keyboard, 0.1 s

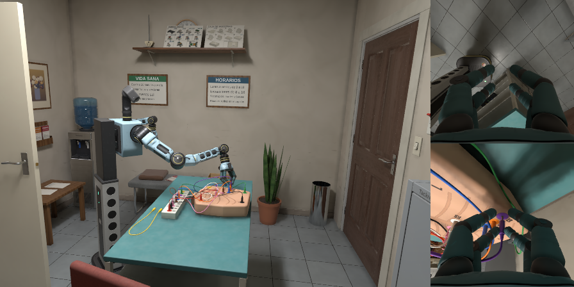R 104 586 1691, 20 90 -39, 86 3 51, 17, tips 18 -16 131, 19 17 131, -19 10 131, -19 -12 131. L -539 487 2364, -6 100 8, 81 0 59, 24, tips 19 20 131, 19 -20 131, -19 -20 131, -19 21 132. Base. Camera 693, 0 19 98, 100 -2 0

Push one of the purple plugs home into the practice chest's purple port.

R> x1 L> x1
